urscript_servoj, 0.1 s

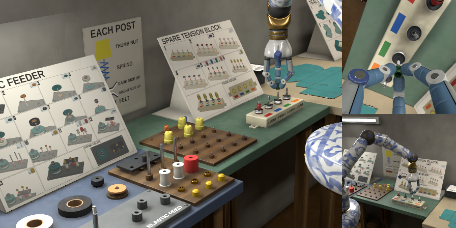R joints 23 44 -34 88 27 57 -50, 422 -373 99, -1 0 -100, 97 -25 -1, 9, tips 0 -14 147, 10 6 147, -10 6 146. Torso joints 520. Base. Camera -34 1266 582, 44 -84 -32, -89 -45 -4
servoj([0.4069, 0.7679, -0.5870, 1.5330, 0.4684, 0.9931, -0.8701])
rq_move(239)
set_thumb([0.000, -0.014, 0.147])
set_index([0.010, 0.006, 0.147])
set_middle([-0.010, 0.006, 0.146])
set_torso([0.520])
set_base([0.000, 0.000, 0.0000])

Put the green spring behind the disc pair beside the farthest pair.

servoj([0.4085, 0.7769, -0.5842, 1.5365, 0.4756, 0.9819, -0.8779])
rq_move(255)
set_thumb([0.000, -0.009, 0.145])
set_index([0.006, 0.002, 0.144])
set_middle([-0.007, 0.003, 0.144])
